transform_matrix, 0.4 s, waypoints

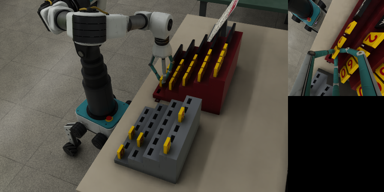R 448 -22 842, 0 0 -100, 99 16 0, 16, tips 0 -11 200, 13 8 200, -14 8 200. Base. Camera 985 -941 1772, -41 59 -70, 85 53 -5
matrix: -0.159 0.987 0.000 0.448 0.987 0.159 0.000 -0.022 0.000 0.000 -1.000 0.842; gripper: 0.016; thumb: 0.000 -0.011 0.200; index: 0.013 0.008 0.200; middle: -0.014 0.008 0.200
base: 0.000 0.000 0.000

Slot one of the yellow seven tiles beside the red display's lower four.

matrix: -0.159 0.987 0.001 0.449 0.987 0.159 0.001 -0.022 0.001 0.001 -1.000 0.833; gripper: 0.001; thumb: 0.000 -0.002 0.197; index: 0.011 0.000 0.198; middle: -0.013 0.001 0.199
